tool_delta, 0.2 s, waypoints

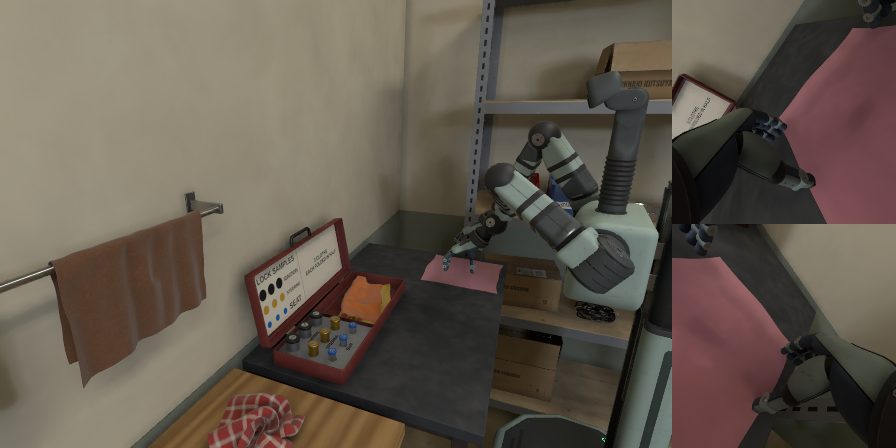R 496 561 1406, -1 100 0, -91 -1 42, 70, tips 12 -2 105, 17 80 106, 3 80 105, -11 81 102. L 412 562 1239, -1 100 0, 91 1 -42, 70, tips 12 2 105, 18 -80 106, 3 -80 105, -11 -81 102. Base. Camera 616, -1 30 95, 100 2 0

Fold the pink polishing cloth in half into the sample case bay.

R499499502500500500499t500500500i500500500m500500500r500500500 L501501502500500500499t500499500i500500500m500500500r500501500 B500500500
